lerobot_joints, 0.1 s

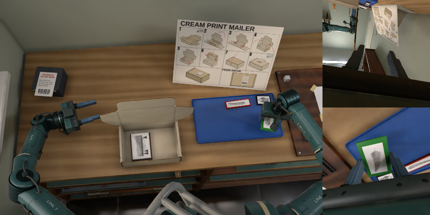R joints 65 65 -72 85 -100 84 -146, 478 -425 74, 1 1 -100, 28 96 1, 57. L joints 82 50 -121 55 25 78 56, 558 269 157, 22 -97 -4, 98 22 0, 54. Torso joints 394. Base. Camera 63 62 1298, 39 -4 -92, -10 -100 0
{"right_j1.pos": 65.4, "right_j2.pos": 65.2, "right_j3.pos": -71.9, "right_j4.pos": 84.9, "right_j5.pos": -99.5, "right_j6.pos": 84.1, "right_j7.pos": -145.5, "right_grip.pos": 52, "left_j1.pos": 81.5, "left_j2.pos": 50.0, "left_j3.pos": -121.4, "left_j4.pos": 55.0, "left_j5.pos": 24.7, "left_j6.pos": 77.6, "left_j7.pos": 56.1, "left_grip.pos": 49, "t1.pos": 393.7, "forward.pos": 0.0, "left.pos": 0.0, "turn_left.pos": 0.0}

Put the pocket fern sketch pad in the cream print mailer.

{"right_j1.pos": 68.4, "right_j2.pos": 65.4, "right_j3.pos": -70.4, "right_j4.pos": 92.2, "right_j5.pos": -98.7, "right_j6.pos": 89.5, "right_j7.pos": -141.2, "right_grip.pos": 44, "left_j1.pos": 81.6, "left_j2.pos": 50.0, "left_j3.pos": -121.4, "left_j4.pos": 55.0, "left_j5.pos": 24.7, "left_j6.pos": 77.5, "left_j7.pos": 56.1, "left_grip.pos": 49, "t1.pos": 393.5, "forward.pos": -0.1, "left.pos": 0.0, "turn_left.pos": 0.0}
